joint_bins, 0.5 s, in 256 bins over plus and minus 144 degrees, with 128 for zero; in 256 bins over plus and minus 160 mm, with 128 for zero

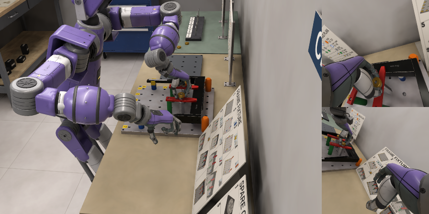R joints 85 102 -78 114 118 -38 -38, 393 -380 164, 14 10 -98, 80 57 17, 62, tips 15 8 124, 23 85 125, 6 85 126, -10 41 66. L joints 112 9 -106 112 63 -101 137, 413 -17 108, 0 0 -100, -84 -54 0, 26, tips 15 -24 124, 24 -65 125, 7 -65 126, -10 -40 66. Torso joints 495. Base. Camera 556 -1336 924, -15 82 -55, 99 14 -6

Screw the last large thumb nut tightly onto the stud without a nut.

128 128 128 128 128 128 128 163 128 128 128 128 128 128 128 128 128 128 128 128 133 143 121 139 114 160 88 18 130 105 120 127 140 124 127 140 123 128 128 124 127 128 128 128
